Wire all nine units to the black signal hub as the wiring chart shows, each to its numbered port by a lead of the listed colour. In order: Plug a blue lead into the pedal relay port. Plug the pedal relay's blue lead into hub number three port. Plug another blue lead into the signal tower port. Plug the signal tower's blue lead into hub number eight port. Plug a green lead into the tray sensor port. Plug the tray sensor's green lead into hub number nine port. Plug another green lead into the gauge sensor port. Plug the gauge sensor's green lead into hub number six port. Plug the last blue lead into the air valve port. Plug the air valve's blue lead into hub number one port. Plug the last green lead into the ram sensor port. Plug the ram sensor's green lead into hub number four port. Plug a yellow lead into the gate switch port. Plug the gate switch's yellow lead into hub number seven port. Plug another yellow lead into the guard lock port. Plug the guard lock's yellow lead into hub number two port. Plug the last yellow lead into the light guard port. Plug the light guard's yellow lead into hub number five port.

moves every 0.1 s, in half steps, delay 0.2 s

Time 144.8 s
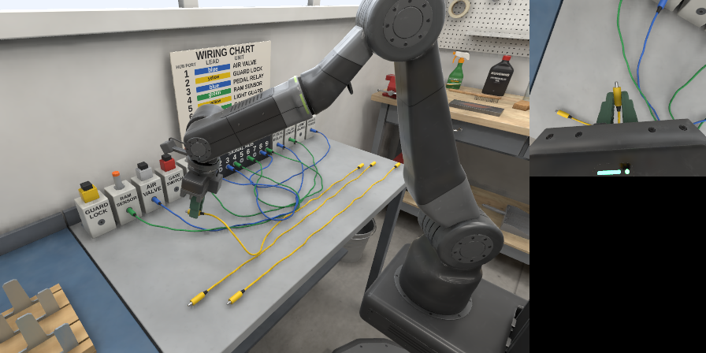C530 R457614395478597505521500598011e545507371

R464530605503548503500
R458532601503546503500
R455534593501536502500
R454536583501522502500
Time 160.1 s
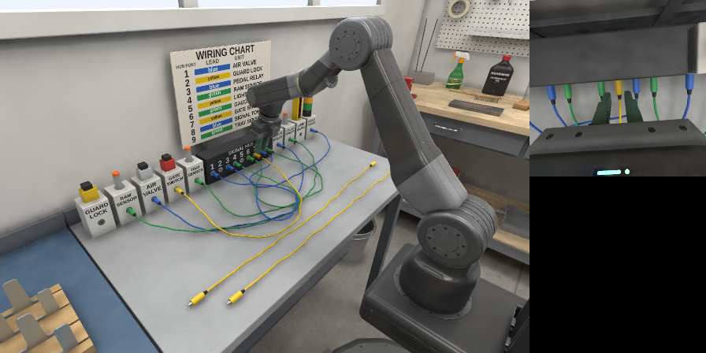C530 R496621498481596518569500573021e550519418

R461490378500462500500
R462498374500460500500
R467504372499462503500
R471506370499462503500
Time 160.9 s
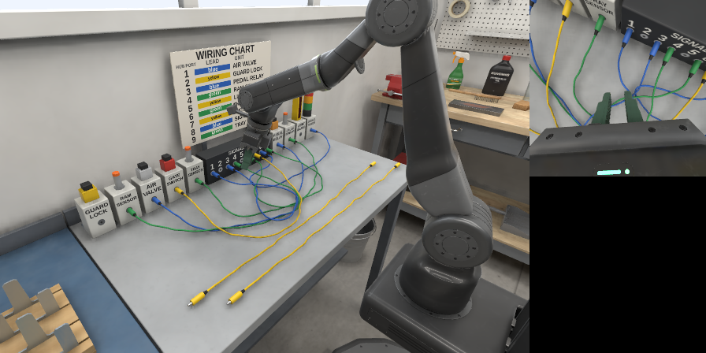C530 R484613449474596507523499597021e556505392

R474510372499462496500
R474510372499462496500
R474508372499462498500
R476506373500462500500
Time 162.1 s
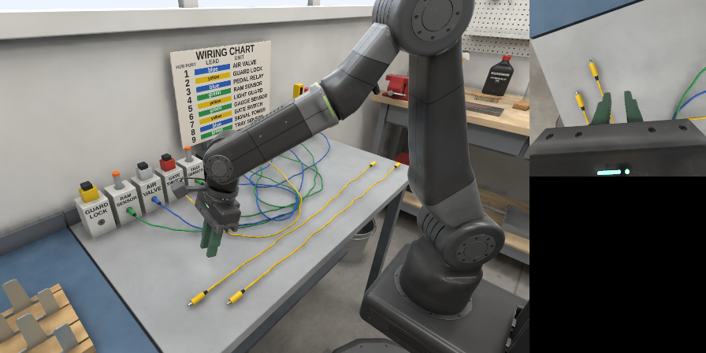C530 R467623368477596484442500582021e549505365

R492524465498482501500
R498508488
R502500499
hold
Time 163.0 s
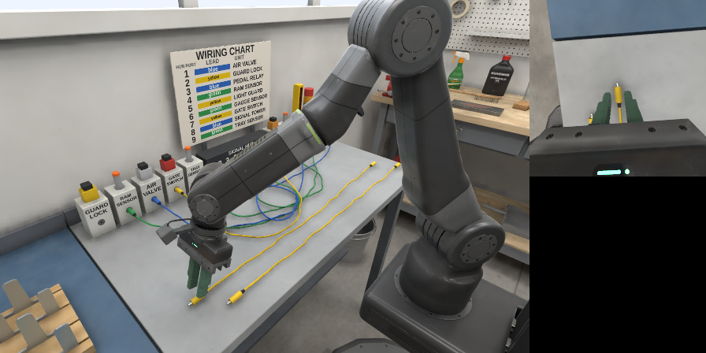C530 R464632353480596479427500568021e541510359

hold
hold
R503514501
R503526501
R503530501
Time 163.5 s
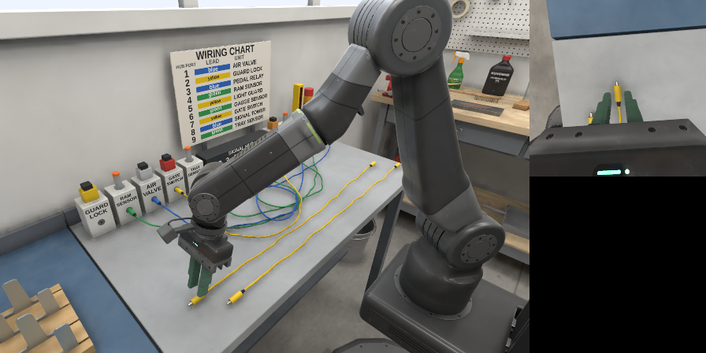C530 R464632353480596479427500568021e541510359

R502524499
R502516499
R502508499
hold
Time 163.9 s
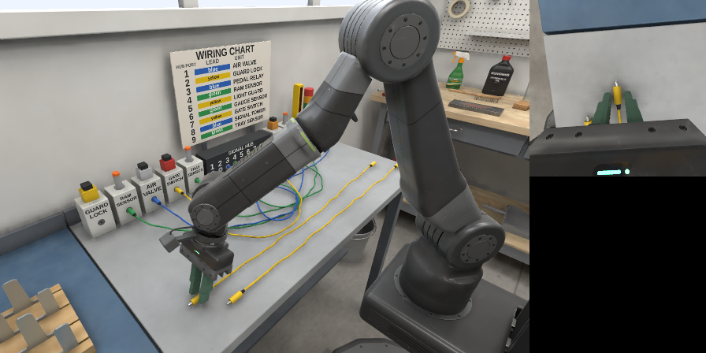C530 R464637353480596479427500568021e538512359

hold
R503500501500500500479
hold
hold
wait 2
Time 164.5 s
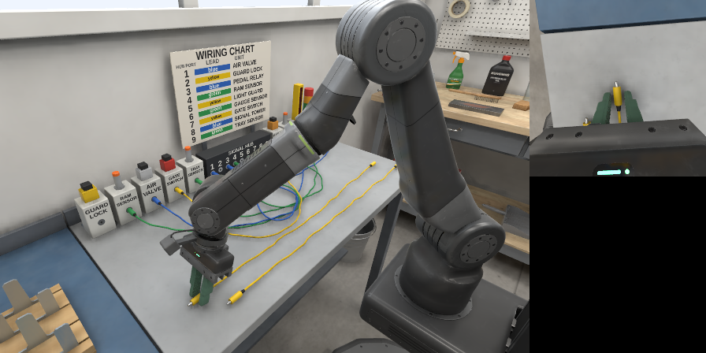C530 R464639353480596479427500568021e537512359

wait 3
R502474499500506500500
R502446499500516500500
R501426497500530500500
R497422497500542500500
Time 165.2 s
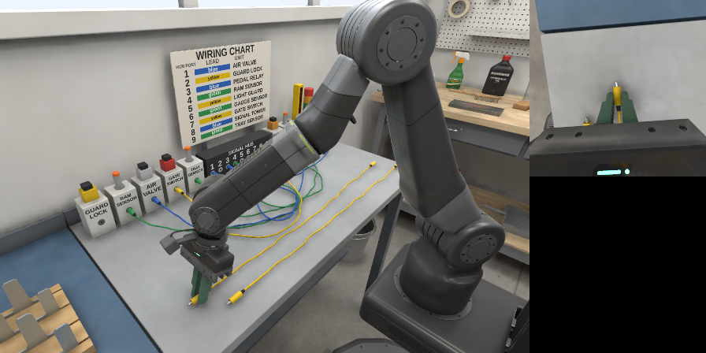C530 R464638353480596479427500569011e538512359

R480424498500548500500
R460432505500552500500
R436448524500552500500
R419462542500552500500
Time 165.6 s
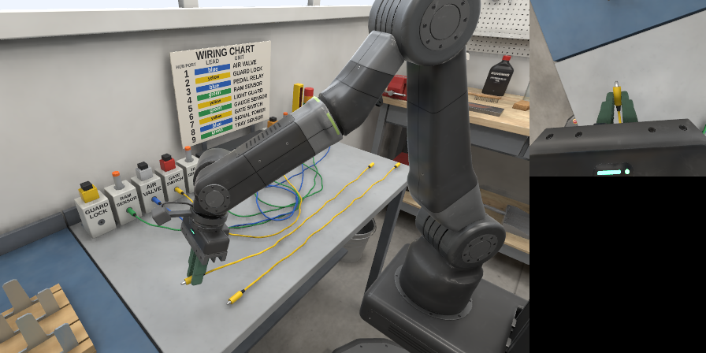C530 R463623353476596484446500584011e549506358

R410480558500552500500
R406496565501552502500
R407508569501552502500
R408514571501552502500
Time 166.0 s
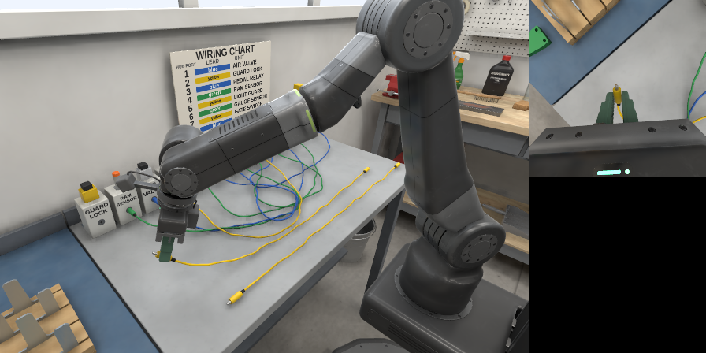C530 R446613360472596496486500599012e542509359

R409522573501552502500
R409528573501552502500
R411532574501552502500
R415536573501550502500
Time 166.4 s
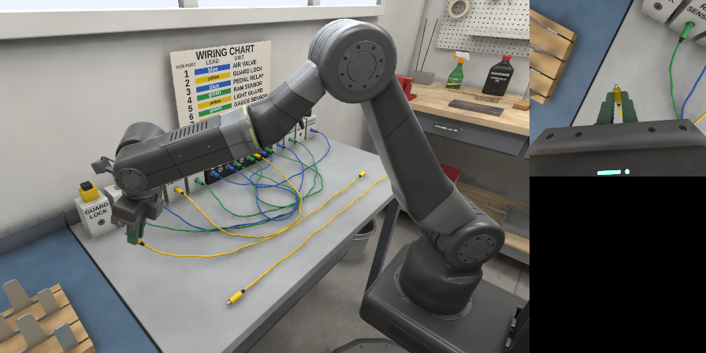C530 R426616375473596507525500597011e526521362

R426536567501548502500
R439536556501544502500
R455534543501530502500
R468532532501514502500
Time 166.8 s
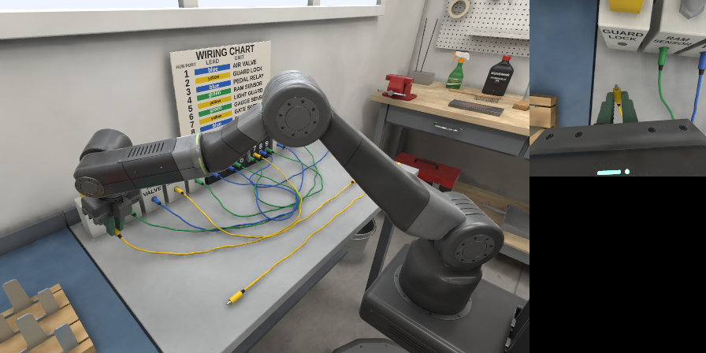C530 R407624391477596517559500581011e508541366

R483516518
R496504508
hold
hold
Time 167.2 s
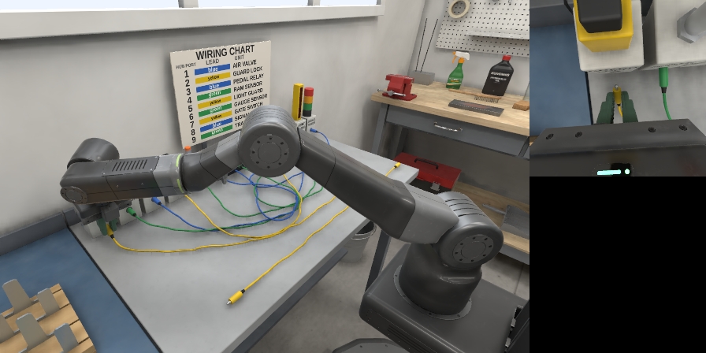C530 R400630398479596520570500572011e501554369

hold
hold
R501496497
hold
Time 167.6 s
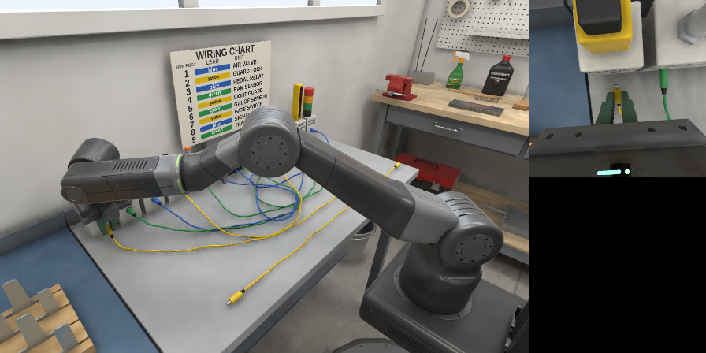C530 R400630398479596520570500572011e501554369

hold
hold
R507498496500490500500
R509498490500478500500
R512496485501468502500
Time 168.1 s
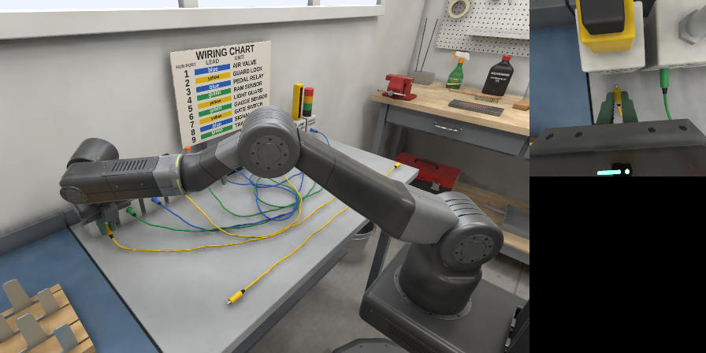C530 R399630398479596520569500572011e501554369

R513500481500460500500
R512502479500456500500
R510504480500456500500
R509506482500460500500
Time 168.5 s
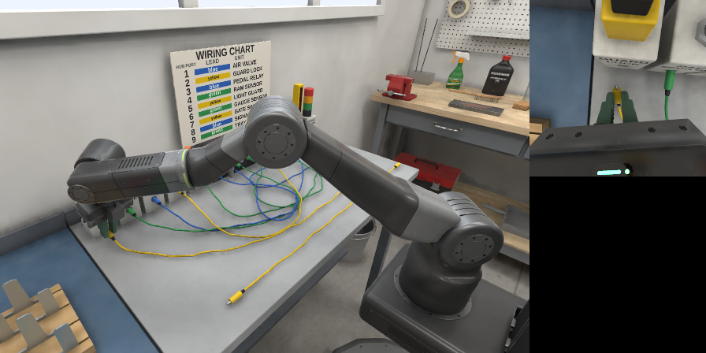C530 R401630395475596515552500585011e503549369

R506508485500466500500
R503510491500474500500
R502510493500484500510
R503506497500492500500
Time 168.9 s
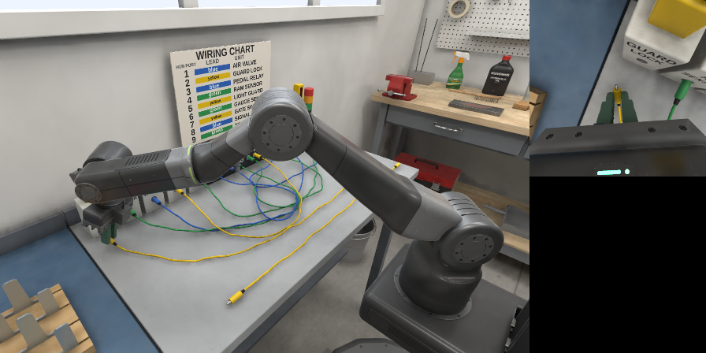C530 R402632391472596508525500597011e505546369

R504502499
hold
hold
hold
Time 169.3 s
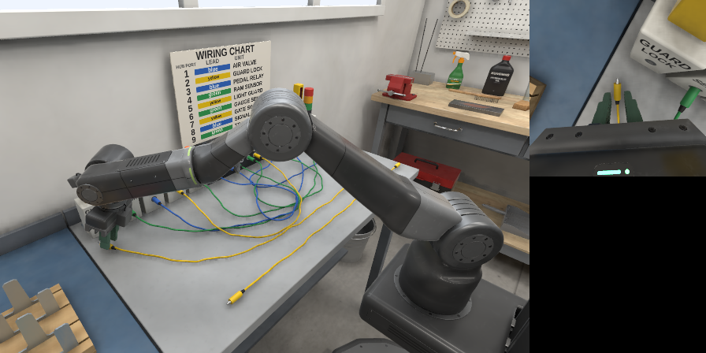C530 R402634390471596505517500599021e505546369

hold
R496496501500506500500
R492498503500510500500
R494506502500514500500
R496512501499516503500
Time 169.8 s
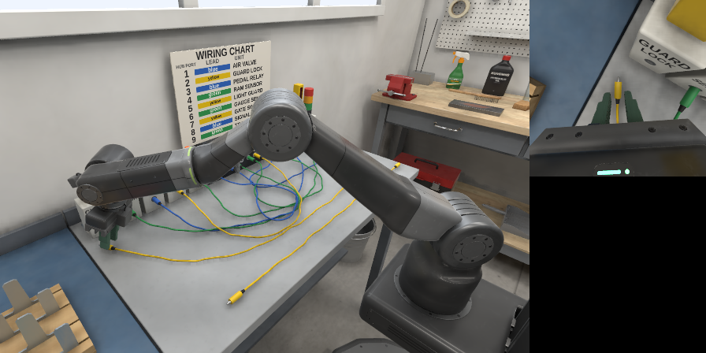C530 R402634390471596506519500598021e504547369

R500516500500512500500
R503518501500506500500
R502512499
R503506501
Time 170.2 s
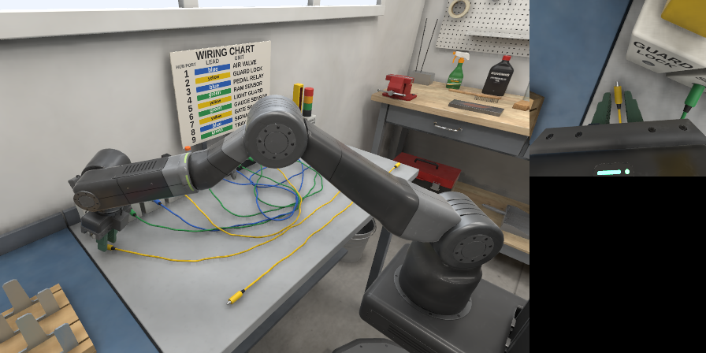C530 R401636391472596508528500596021e503550368

hold
hold
R502498499500500500479
hold
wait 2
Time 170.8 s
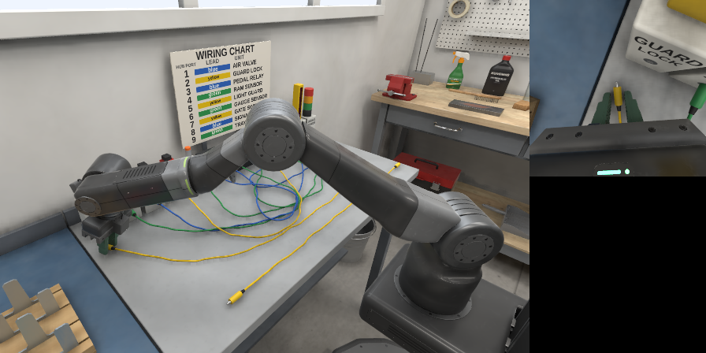C530 R401639391472596508529500596021e502551368

hold
hold
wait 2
R505486503500510500500
R508474504500522500500
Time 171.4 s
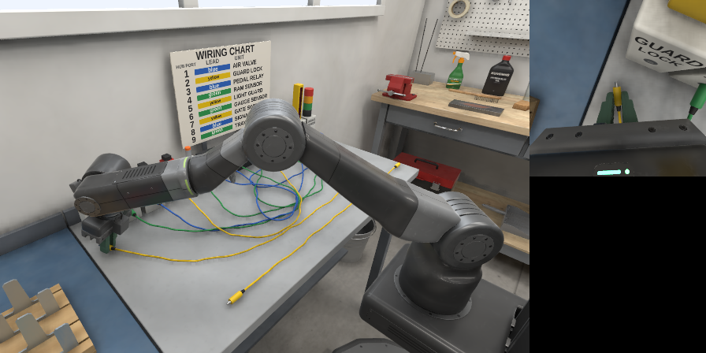C530 R400638391472596509529500596011e502551368

R509466508500534500500
R508466512500540500500
R503472520500542500500
R498478526500540500500
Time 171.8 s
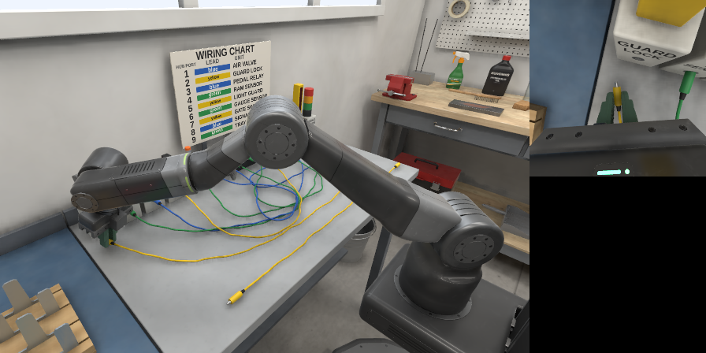C530 R401634392474596513546500589011e503549368

R492488528500532500500
R491494522501522502500
R494498513
R499496504500504500500
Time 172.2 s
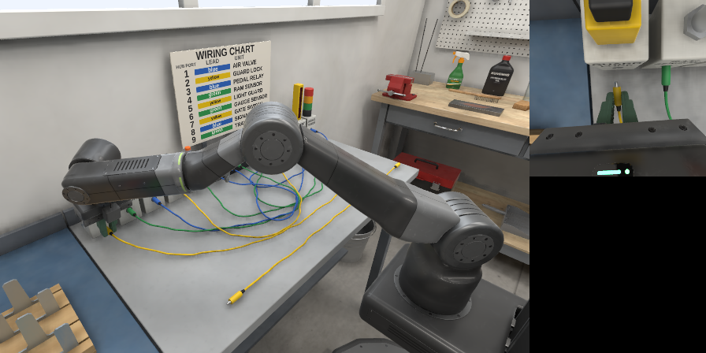C530 R400630397479596519568500574011e502552368

hold
hold
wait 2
R504498499
hold
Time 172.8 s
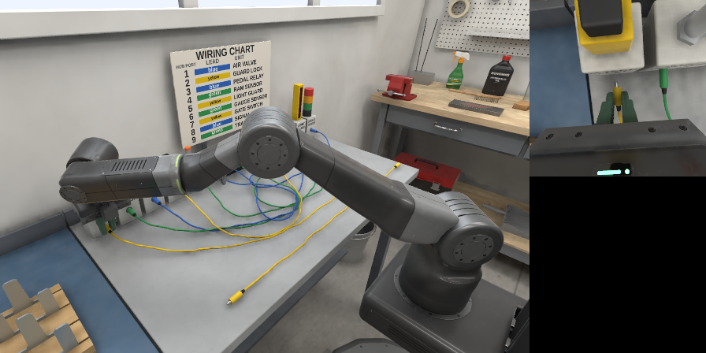C530 R399630398479596520570500571011e500554369

R504498501
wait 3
R497498505
R491498511
R490500514
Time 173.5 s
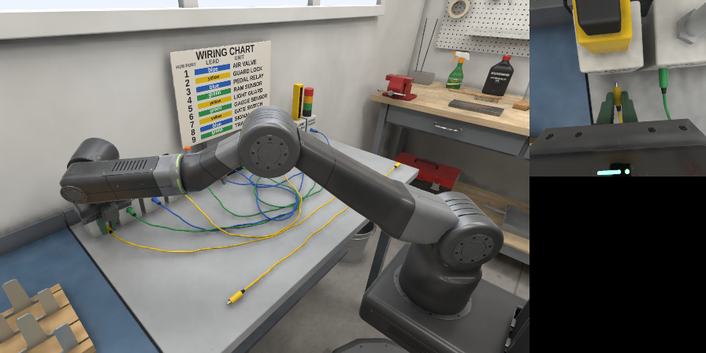C530 R400630398479596520570500571011e501554369

R489498512
R491496511
R492498513
R489498516
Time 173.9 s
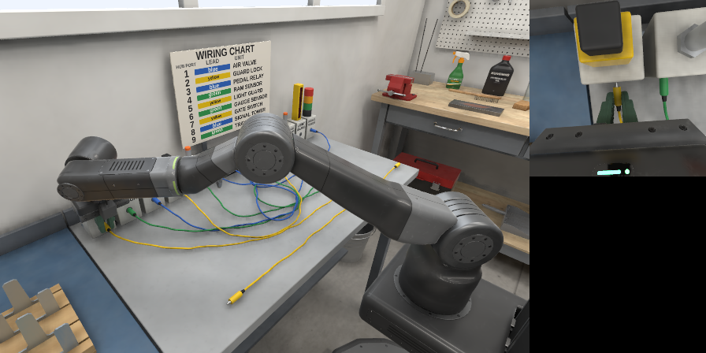C530 R397630400479596520570500571011e499558370

R487498517
R488500515503500503500
R496498508
R499498504
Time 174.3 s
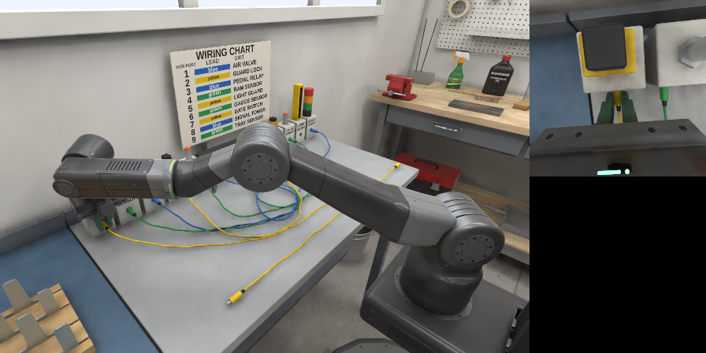C530 R396630401480596519570500571011e497563371

R503498501
hold
R503498503
R503498503
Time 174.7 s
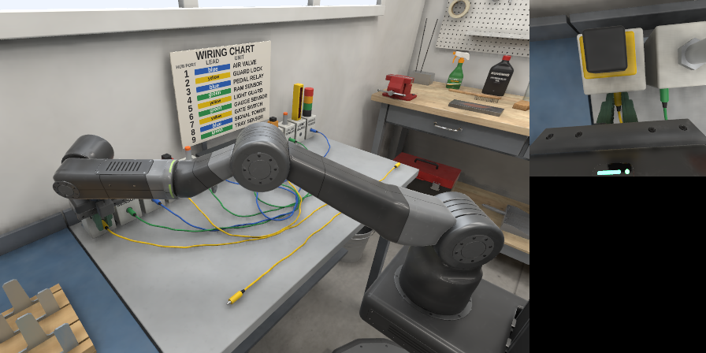C530 R395630402480596520570500572011e497562371

hold
R503498503500500500510
hold
hold
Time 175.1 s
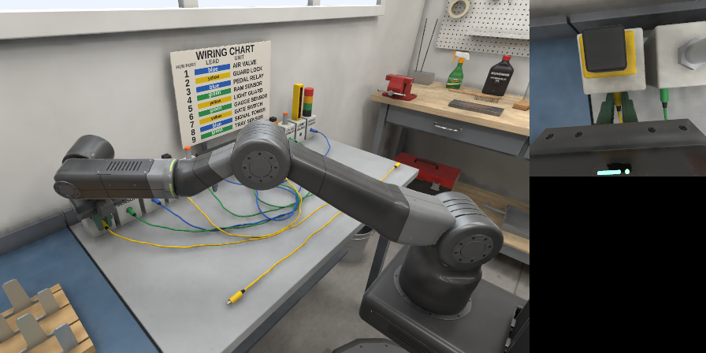C530 R395630402479596520570500572011e497562371

hold
R504494499
R512470492
R525442485
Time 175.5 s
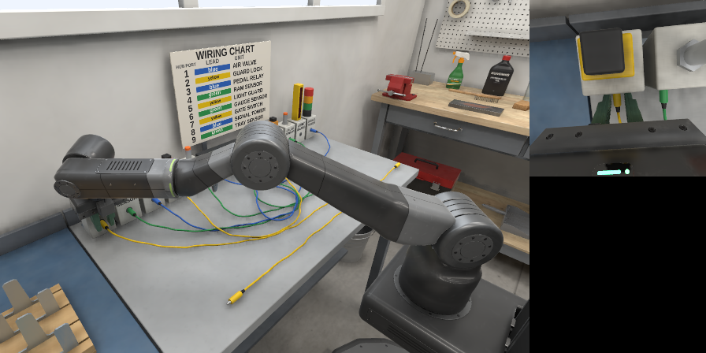C530 R395630402480596520570500572021e497562371

R549418488501506502500
R571416497500514500500
R594438517500520500500
R611468534499526498500
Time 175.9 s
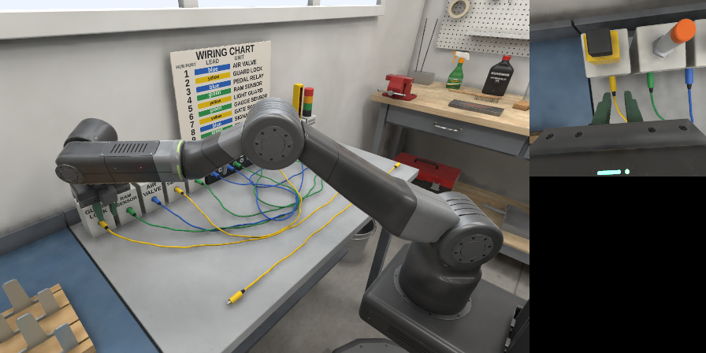C530 R402618400479596521572500569021e502551370

R619486546497528499500
R620492550497530499500
R620498550499530498500
R622500548499530498500
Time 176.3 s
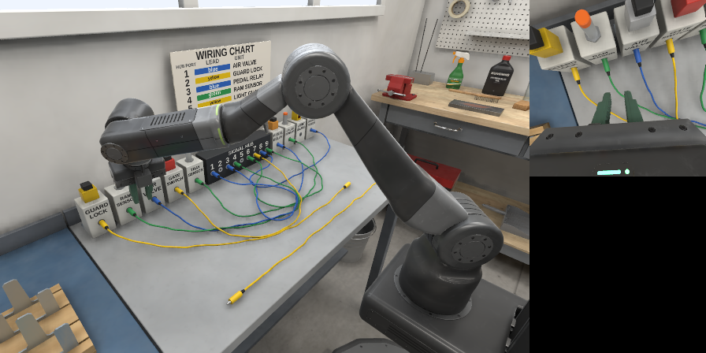C530 R425612408484596524584501555021e518529372

R621500546499528498500
R622500548499528498500
R620500548499530498500
R620502548497530499500
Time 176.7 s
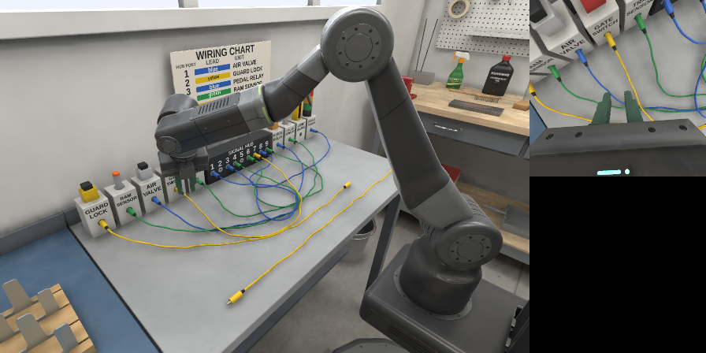C530 R447612417489596526592500538021e533515376

R619502546496528499500
R621500546496528499500
R622500548497530499500
R620500548497530499500
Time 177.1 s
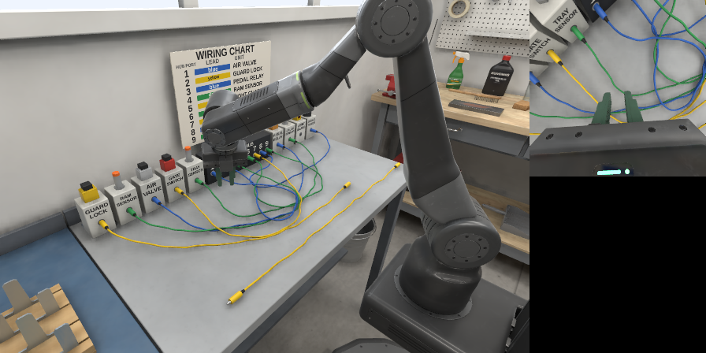C530 R476612428495597525599501515021e547507379

R619500546496528499500
R619500546496528499500
R619502546497528499500
R619502546497528499500
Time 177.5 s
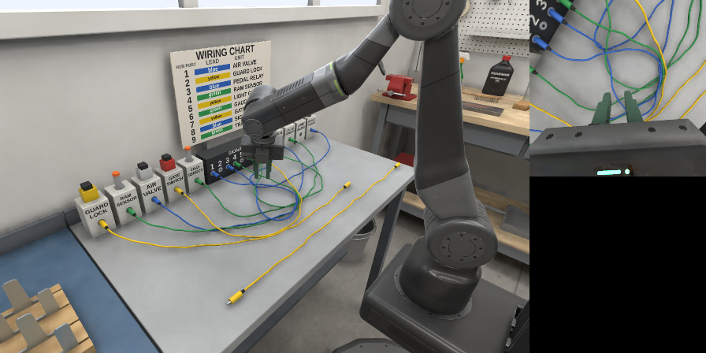C530 R501613438500597523600501494021e560501382

R619500546499530498500
R617500547501530497500
R617502547504528499500
R620506548504528499500
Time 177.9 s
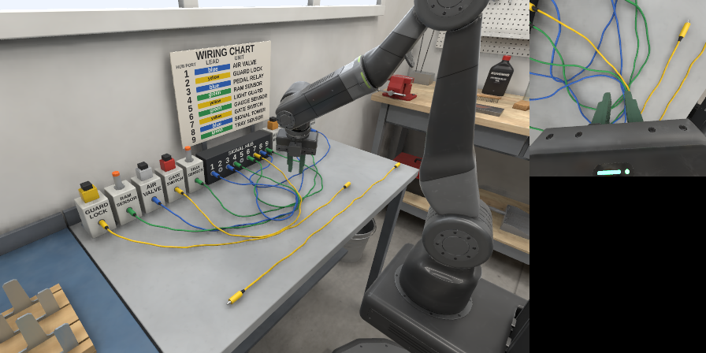C530 R526613448505598520596500473021e571498384

R617520547503528497500
R612534545505528496500
R599552538505528496500
R587564534503528497500
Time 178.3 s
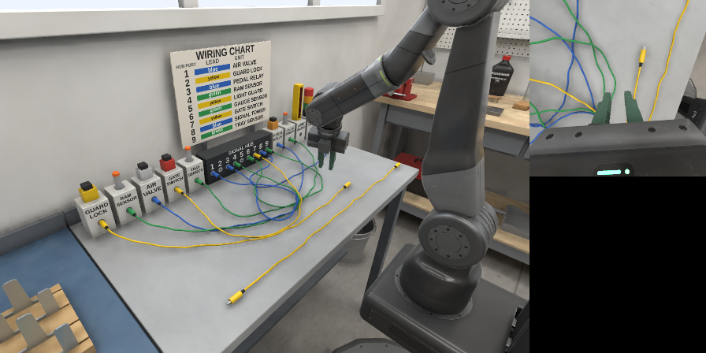C530 R551617458510597520589500453021e578497387

R570564527503524497500
R553554518501520497500
R527530510502512499500
R508510504
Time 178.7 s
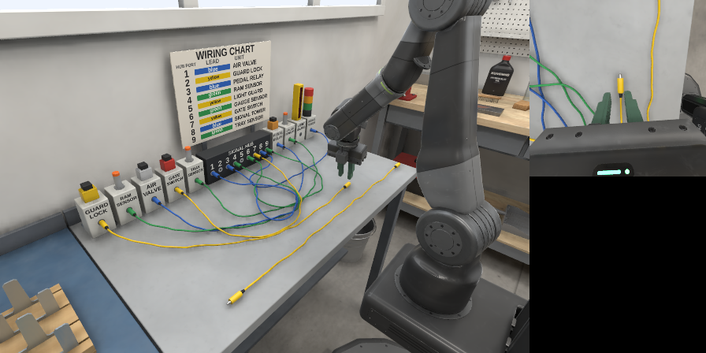C530 R568629465516597520578500437021e577500398

hold
hold
hold
hold
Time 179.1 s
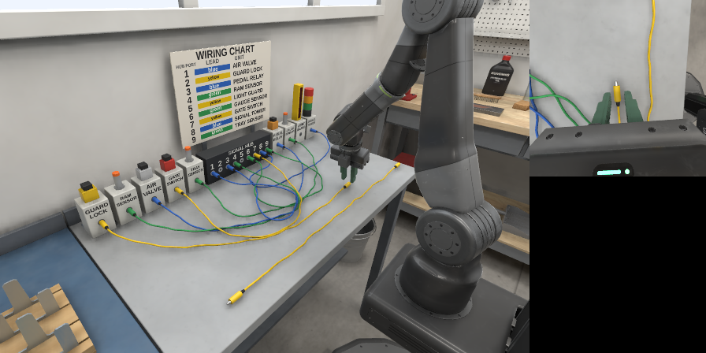C530 R570632465517597520576500435021e576501402

hold
R498500501
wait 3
R499512498
R501526496500502500500
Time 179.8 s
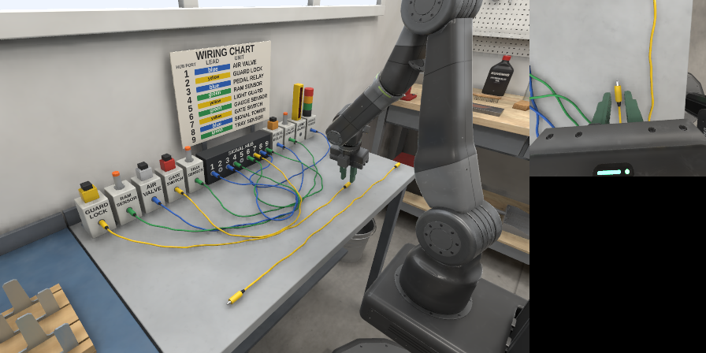C530 R570632466517597520576500435021e576501402

R501530496
R499526498
R500516500
R501508497
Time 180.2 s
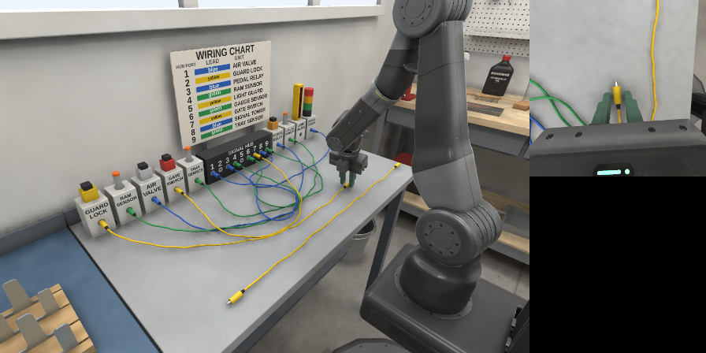C530 R570637465517597520575500434021e574503405

R501502497
hold
R501500497500500500479
hold
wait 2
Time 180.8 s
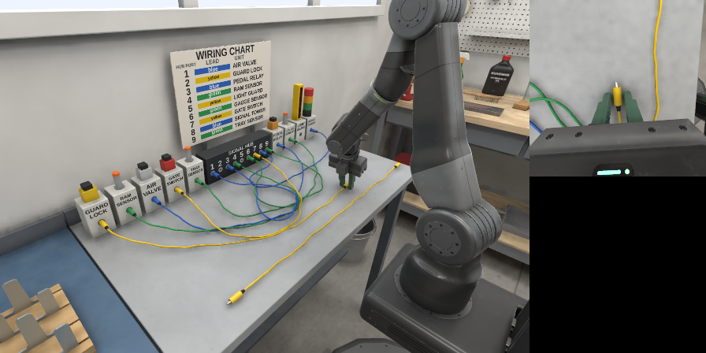C530 R570639465517597520575500434021e572504407

hold
hold
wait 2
R500474500500492500500
R497446499500482500500
